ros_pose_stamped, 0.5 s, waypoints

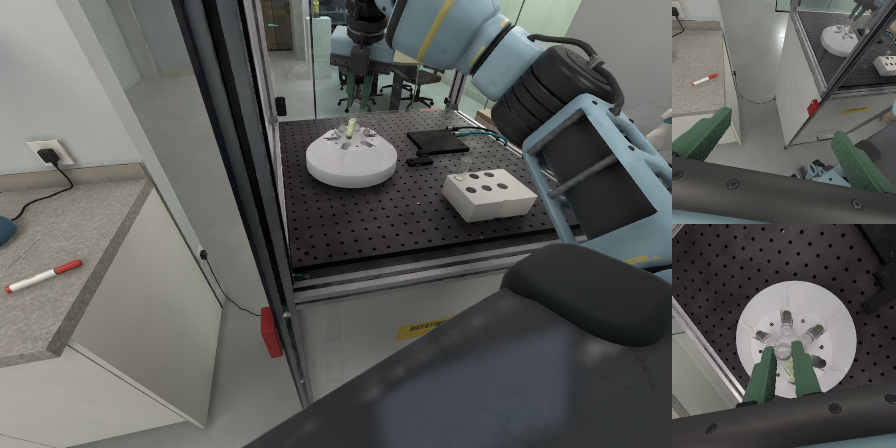R 604 -358 1247, 25 -9 -96, -65 -75 -11, 18. L 197 310 1459, 61 -47 -63, -61 -79 -1, 110. Base. Head -29 42. Camera 113 -40 1429, 65 -35 -67, -48 -88 0
right_pose: {position: {x: 0.6042, y: -0.3579, z: 1.2472}, orientation: {x: -0.926, y: 0.354, z: -0.135, w: 0.005}}
right_gripper: {position: 0.0180}
left_pose: {position: {x: 0.1967, y: 0.3101, z: 1.4585}, orientation: {x: 0.854, y: -0.296, z: 0.406, w: 0.134}}
left_gripper: {position: 0.1100}
base: {forward: 0.0000, left: 0.0000, turn_left: 0.000}
head: {pan: -0.498, tilt: 0.740}

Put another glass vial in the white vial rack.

right_pose: {position: {x: 0.5473, y: -0.3928, z: 1.2842}, orientation: {x: -0.945, y: 0.214, z: -0.248, w: -0.017}}
right_gripper: {position: 0.0121}
left_pose: {position: {x: 0.1962, y: 0.3099, z: 1.4588}, orientation: {x: 0.854, y: -0.296, z: 0.406, w: 0.135}}
base: {forward: 0.0000, left: 0.0001, turn_left: 0.000}
